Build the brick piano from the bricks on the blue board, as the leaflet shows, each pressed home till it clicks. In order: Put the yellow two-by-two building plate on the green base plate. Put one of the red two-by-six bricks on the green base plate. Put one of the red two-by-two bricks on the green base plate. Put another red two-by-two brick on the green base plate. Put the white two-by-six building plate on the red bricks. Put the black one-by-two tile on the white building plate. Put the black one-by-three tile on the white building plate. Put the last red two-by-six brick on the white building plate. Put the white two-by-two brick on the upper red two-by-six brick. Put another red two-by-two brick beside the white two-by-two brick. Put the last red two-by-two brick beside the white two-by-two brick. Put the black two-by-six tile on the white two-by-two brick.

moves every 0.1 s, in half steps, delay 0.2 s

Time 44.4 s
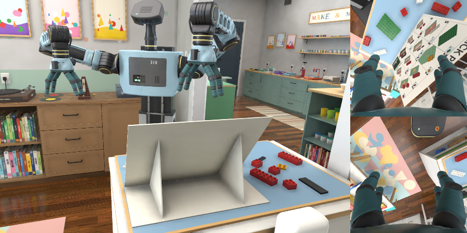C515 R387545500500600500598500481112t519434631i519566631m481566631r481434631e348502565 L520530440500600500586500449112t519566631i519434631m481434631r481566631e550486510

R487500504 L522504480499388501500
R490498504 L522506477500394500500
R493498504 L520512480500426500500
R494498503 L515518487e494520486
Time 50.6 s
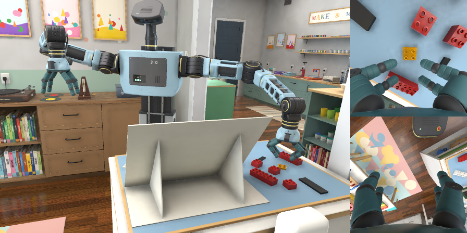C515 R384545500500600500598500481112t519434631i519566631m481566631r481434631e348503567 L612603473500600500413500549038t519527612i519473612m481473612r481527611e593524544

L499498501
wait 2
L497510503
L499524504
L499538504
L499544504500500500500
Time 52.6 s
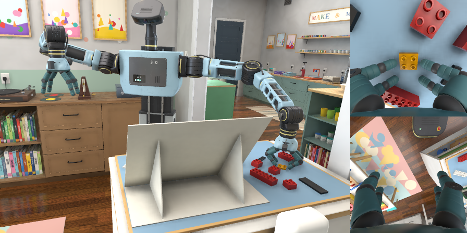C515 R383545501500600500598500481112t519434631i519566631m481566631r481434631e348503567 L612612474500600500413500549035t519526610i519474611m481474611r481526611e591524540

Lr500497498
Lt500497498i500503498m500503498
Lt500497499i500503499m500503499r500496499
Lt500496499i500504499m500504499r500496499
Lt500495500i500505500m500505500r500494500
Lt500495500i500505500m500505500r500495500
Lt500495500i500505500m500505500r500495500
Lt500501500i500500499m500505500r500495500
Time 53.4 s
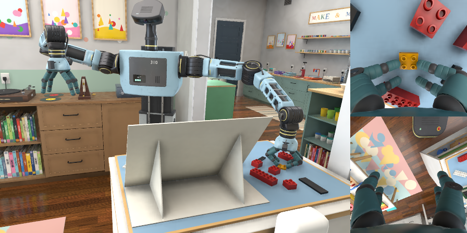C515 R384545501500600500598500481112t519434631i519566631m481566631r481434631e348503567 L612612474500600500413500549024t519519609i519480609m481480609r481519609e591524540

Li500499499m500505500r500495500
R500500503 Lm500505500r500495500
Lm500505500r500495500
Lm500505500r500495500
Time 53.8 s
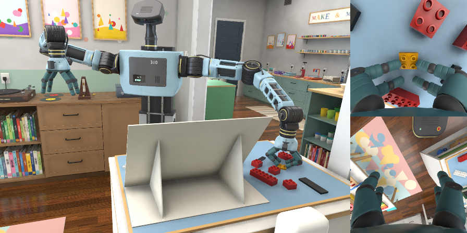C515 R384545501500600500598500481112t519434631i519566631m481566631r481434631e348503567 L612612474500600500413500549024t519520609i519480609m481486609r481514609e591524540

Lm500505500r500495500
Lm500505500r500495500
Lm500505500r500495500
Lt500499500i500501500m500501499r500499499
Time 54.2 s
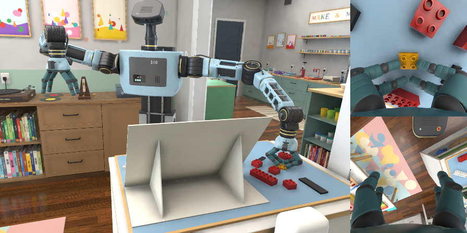C515 R384545501500600500598500481112t519434631i519566631m481566631r481434631e347503567 L612612474500600500413500549025t519520609i519479609m481492609r481508609e591524540

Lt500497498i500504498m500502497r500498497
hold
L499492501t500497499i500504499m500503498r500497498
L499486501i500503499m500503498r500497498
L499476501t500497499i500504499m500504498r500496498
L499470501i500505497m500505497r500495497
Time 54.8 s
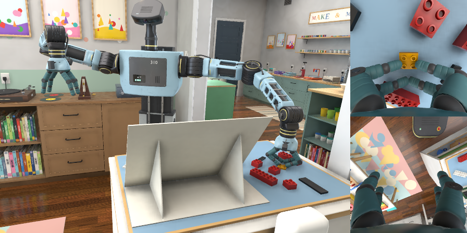C515 R384545501500600500598500481112t519434631i519566631m481566631r481434631e347503567 L612611474500600500413500549020t519518608i519482608m481494608r481506608e591524541

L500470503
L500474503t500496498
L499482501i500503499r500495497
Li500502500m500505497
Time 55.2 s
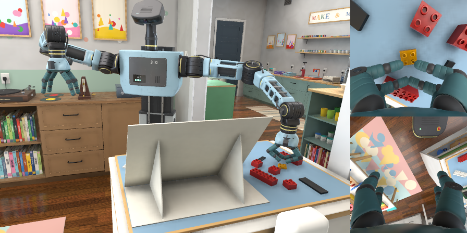C515 R384545501500600500598500481112t519434631i519566631m481566631r481434631e347503567 L612607474500600500413500549014t519515607i519485606m481494608r481506608e592524543

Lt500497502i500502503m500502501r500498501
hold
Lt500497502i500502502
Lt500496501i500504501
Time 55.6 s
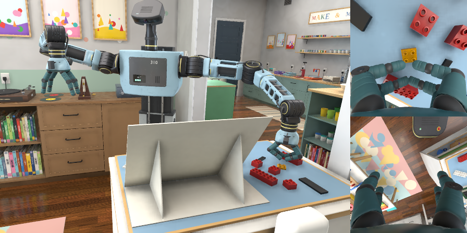C515 R384545501500600500598500481112t519434631i519566631m481566631r481434631e347503567 L612606474500600500413500549008t519512608i519488608m481493610r481506610e592524543

Lt500505501i500496501m500491499r500509499
L497490503t500516502i500485503m500480501r500517501
L497482503500498500500t500516503i500484503m500481502r500520502
L496478504500488500500t500510502
L493482504501476501500
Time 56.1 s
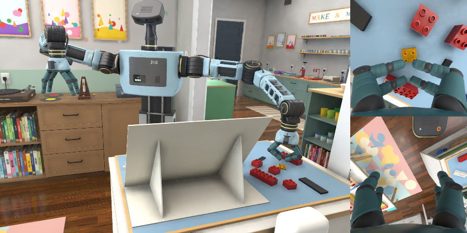C515 R384545501500600500598500481112t519434631i519566631m481566631r481434631e347503567 L612605474500600500413500549023t519521611i519481610m481482611r481517611e593524544

L493490504501478501500r500503500
hold
L497498503i500499500m500499500
hold
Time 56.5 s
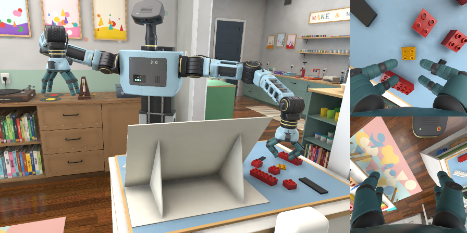C515 R384545501500600500598500481112t519434631i519566631m481566631r481434631e347503567 L611603474499600500408499539037t519527612i519473612m481474612r481527612e593524545

hold
L499510501499498499500
L499524501
L497536503500498497500
L499542504500498497500
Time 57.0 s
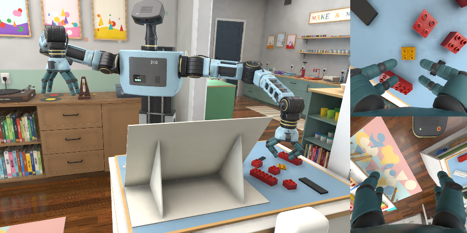C515 R384545501500600500598500481112t519434631i519566631m481566631r481434631e347503567 L611604474500600500408500538038t519527612i519473612m481473612r481527612e593524544

L500536503499498499500
L500528503
hold
L497506503
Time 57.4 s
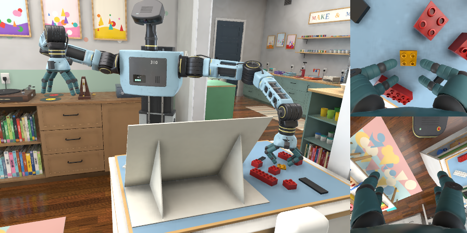C515 R384545501500600500598500481112t519434631i519566631m481566631r481434631e347503567 L611611474501600500407501537038t519527612i519473612m481473612r481527612e592524541

hold
Lt500501500
hold
Lt500498498i500503498m500503498r500498498
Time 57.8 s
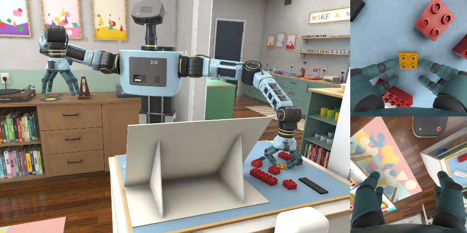C515 R384545501500600500598500481112t519434631i519566631m481566631r481434631e347503567 L611612474501600500407501537035t519526611i519474611m481474611r481526611e592524541

hold
Li500503498r500497498
Lt500497499i500503499m500503499r500497499
Lt500496499i500504499m500503499r500496499
Lt500494499i500505499m500504499r500496499
Lt500495500i500505500m500506500r500495500
Lt500495500i500505500m500505500r500495500
Lt500501500i500499500m500505500r500495500
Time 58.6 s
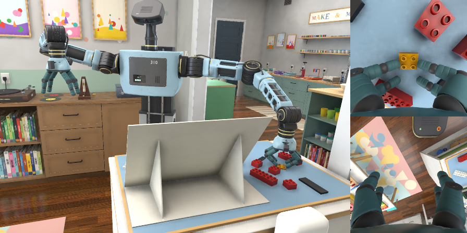C515 R384545501500600500598500481112t519434631i519566631m481566631r481434631e347503567 L611612474501600500407501537024t519520609i519479609m481478609r481521609e592524541

Lm500505500r500495500
Lm500505500r500495500
Lm500505500r500495500
Lm500505500r500495500
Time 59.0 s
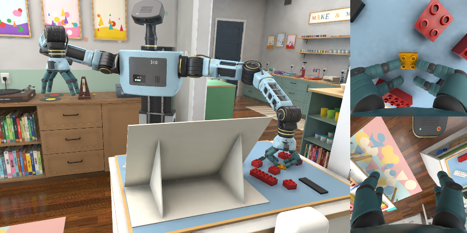C515 R383545501500600500598500481112t519434631i519566631m481566631r481434631e347503567 L611612474501600500407501537024t519520609i519479609m481485609r481515609e592524541

Lm500505500r500495500
Lm500505500r500495500
Lm500505500r500495500
Lm500503500r500497500
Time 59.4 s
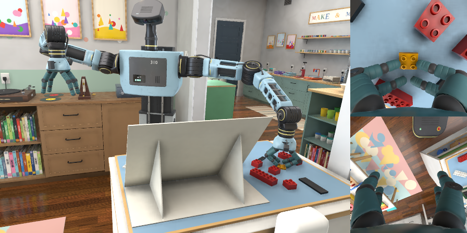C515 R384545501500600500598500481112t519434631i519566631m481566631r481434631e347503567 L611612474501600500407501537025t519520609i519479609m481491609r481510609e592524541

Lt500498499i500503498m500501498r500499498
Lt500497499i500505498m500502497r500498497
L500492503
L500486503t500497499i500504499m500503498r500497498
L499478501i500503499m500504498
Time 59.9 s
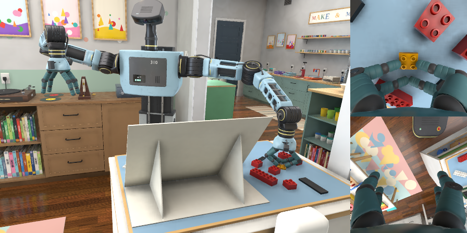C515 R384545501500600500598500481112t519434631i519566631m481566631r481434631e347503567 L611612474501600500407501537021t519519608i519481608m481493608r481507608e592524541

L499470501t500497499i500504498r500496498
L500470503t500497498i500505497m500505497
L499472501r500495497
hold
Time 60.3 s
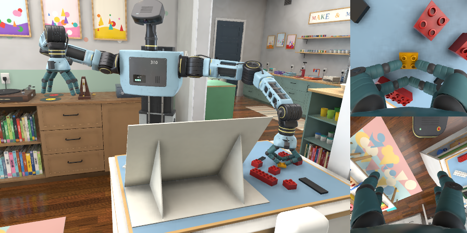C515 R384545501500600500598500481112t519434631i519566631m481566631r481434631e347503567 L611608474501600500407501537020t519518608i519482608m481494608r481506608e592524543

hold
hold
hold
L489484503500498500500
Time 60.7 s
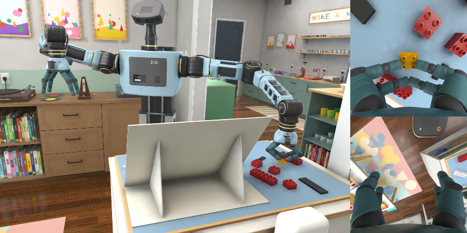C515 R384545501500600500598500481112t519434631i519566631m481566631r481434631e347503567 L611606474501600500407501537020t519518608i519482608m481494608r481506608e593524544

L472472503500494500500
L438468504500482500500
L402476506500466500500
L374486506500450500500
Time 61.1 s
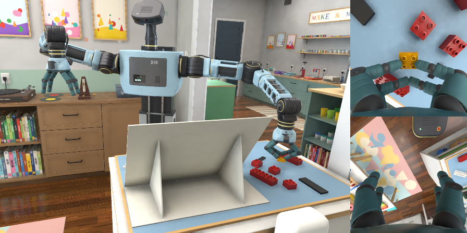C515 R384545501500600500598500481112t519434631i519566631m481566631r481434631e347503567 L607602474501600500406501533020t519518608i519482608m481494608r481506608e593524547

L360492506501436501500
L354496506501426501500
L352498506500418503500
L353500508500412503500
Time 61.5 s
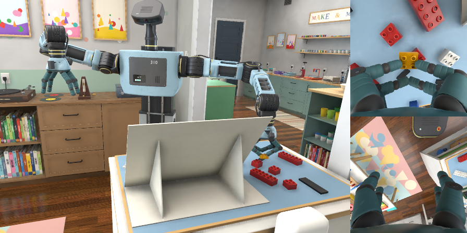C515 R383545501500600500598500481112t519434631i519566631m481566631r481434631e347503567 L583601475501600500400501498020t519518608i519482608m481494608r481506608e594524547

L352498506500408503500
L353500508500406503500
L350500508500404503500
L352500509500406503500e465488421
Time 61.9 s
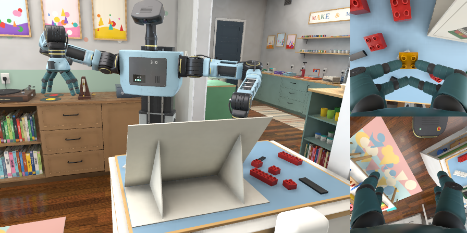C515 R383545501500600500598500481112t519434631i519566631m481566631r481434631e347503567 L558601475501600500416501446020t519518608i519482608m481494608r481506608e591523540

L353498508500408503500e455486414
L353498508500412500500e442484410
L354500506500416500500e434488408
L357502506499426501500e427494412
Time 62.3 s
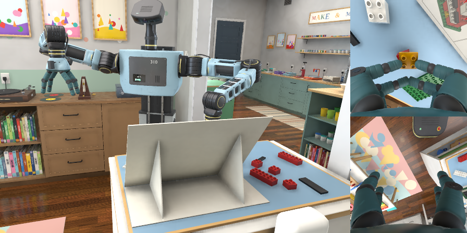C515 R383545501500600500598500481112t519434631i519566631m481566631r481434631e347502567 L531601476501600500459501409020t519518608i519482608m481494608r481506608e584521525

L364506508500436503500e418498418
L383514506500450503500
L405522506500464503500
L441528504500478503500
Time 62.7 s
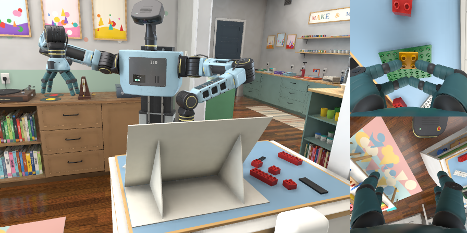C515 R383545501500600500598500481112t519434631i519566631m481566631r481434631e347503567 L507602477501600500498500400020t519518608i519482608m481494608r481506608e570520510

L472528503
L493520502
L501512501
L501504501
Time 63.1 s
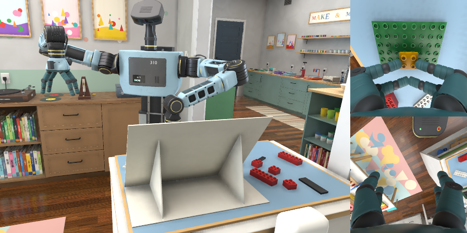C515 R383545501500600500598500481112t519434631i519566631m481566631r481434631e347503567 L499607477500600501508501400020t519518608i519482608m481494608r481506608e564522506

hold
hold
hold
L501500501
L504502501
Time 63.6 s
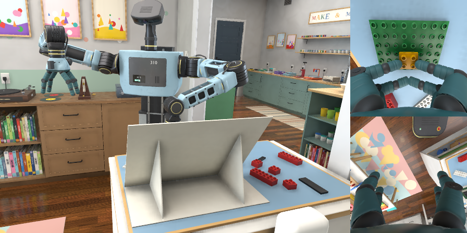C515 R383545501500600500598500481112t519434631i519566631m481566631r481434631e347503567 L499607477500600500508500400020t519518608i519482608m481494608r481506608e564523506

hold
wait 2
L501504501
L501506501
L501508501
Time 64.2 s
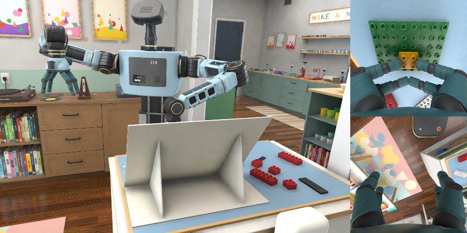C515 R383545501500600500598500481112t519434631i519566631m481566631r481434631e347503567 L500608477500600500508500400020t519518608i519482608m481494608r481506608e564523506

L500508503
L500506503
L500504503
hold
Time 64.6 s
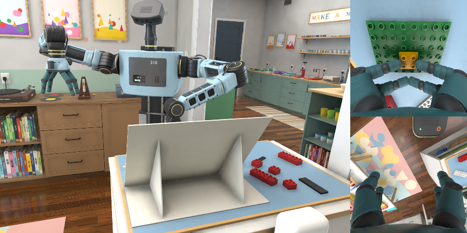C515 R383545501500600500598500481112t519434631i519566631m481566631r481434631e347503567 L500609477500600500508500400020t519518608i519482608m481494608r481506608e564524506

hold
L501498501
L501496501
L500496503
Lt500497499i500506496
L499500501
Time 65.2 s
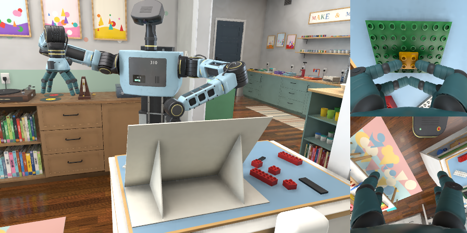C515 R383545501500600500598500481112t519434631i519566631m481566631r481434631e347503567 L500609477500600500508500400020t519518608i519482608m481494608r481506608e564523506

L499504501
hold
hold
hold
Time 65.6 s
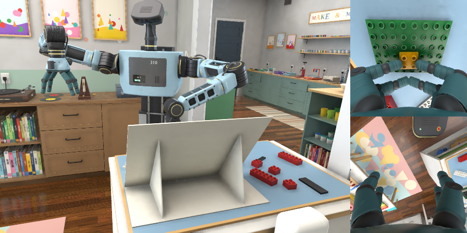C515 R383545501500600500598500481112t519434631i519566631m481566631r481434631e347503567 L499609477500600500508500400020t519518609i519482607m481494608r481506608e564524506

hold
L501498501
L501496501
L500496503
hold
L500500503
